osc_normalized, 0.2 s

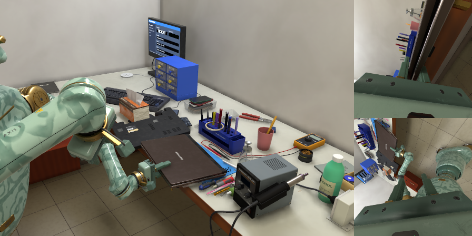R 511 -25 388, -22 58 -78, -12 -81 -57, 45. L 523 458 34, 59 80 4, 2 3 -100, 20. Camera 839 -582 766, -24 87 -43, 96 27 2

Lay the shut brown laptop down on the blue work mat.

[0.000, 0.001, 0.000, 0.000, 0.000, 0.000, 0.19, -0.006, 0.004, -0.025, -0.018, 0.012, 0.000, 1.00]
